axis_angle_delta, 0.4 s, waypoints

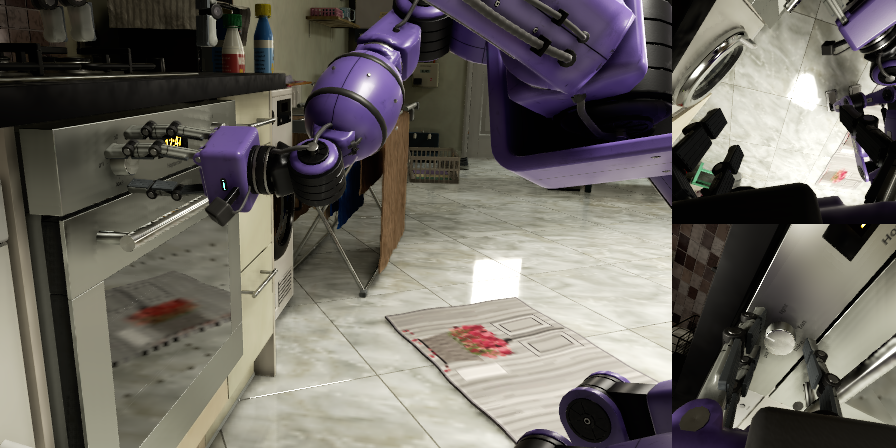R 669 362 802, 84 54 0, 19 -29 -94, 56. L 463 458 951, 0 0 -100, 0 -100 0, 128. Camera -64 762 936, 65 -71 -26, -73 -68 1

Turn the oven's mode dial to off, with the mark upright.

right position: -5.4 -3.5 0.0; rotation: 0.91 -0.10 -0.41 0.1; gripper: 8.5
left position: 0.0 0.0 0.0
